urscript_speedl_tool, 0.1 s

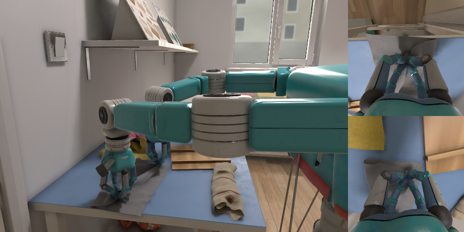R -53 342 746, -3 100 0, 56 1 -83, 3, tips 0 -9 120, 9 0 119, 0 8 120, -3 0 117. L -141 348 563, -2 100 0, -83 -2 -56, 6, tips 0 9 119, 9 0 119, 0 -10 120, -8 0 119. Base. Camera 371, 0 24 97, 100 0 0

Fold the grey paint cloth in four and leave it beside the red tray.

speedl(in_tool([0.000, 0.003, 0.014, 0.00, 0.00, 0.00]), a=5) # right
rq_move(255) # right
set_thumb([0.000, 0.000, 0.000]) # right
set_index([0.000, 0.000, 0.000]) # right
set_middle([0.000, 0.000, 0.000]) # right
set_ring([0.000, 0.000, 0.000]) # right
speedl(in_tool([0.007, 0.003, 0.010, 0.03, 0.06, 0.00]), a=5) # left
rq_move(255) # left
set_thumb([0.000, 0.000, 0.000]) # left
set_index([0.000, 0.000, 0.000]) # left
set_middle([0.000, 0.000, 0.000]) # left
set_ring([0.000, 0.000, 0.000]) # left
set_base([0.000, 0.000, 0.00])
